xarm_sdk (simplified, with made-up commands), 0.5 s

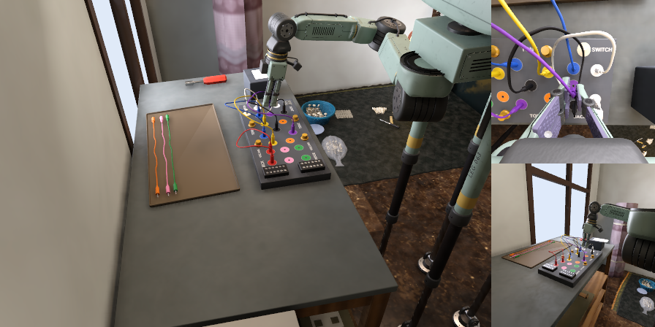R 549 -326 83, 17 0 -98, 0 -100 0, 10. Base. Camera 782 781 728, -10 -77 -63, -98 17 -5
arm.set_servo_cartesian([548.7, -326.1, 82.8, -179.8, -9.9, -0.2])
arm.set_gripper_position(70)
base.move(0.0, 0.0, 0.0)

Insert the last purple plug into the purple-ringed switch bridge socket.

arm.set_servo_cartesian([547.6, -328.0, 72.1, -178.9, -15.4, -0.4])
arm.set_gripper_position(36)
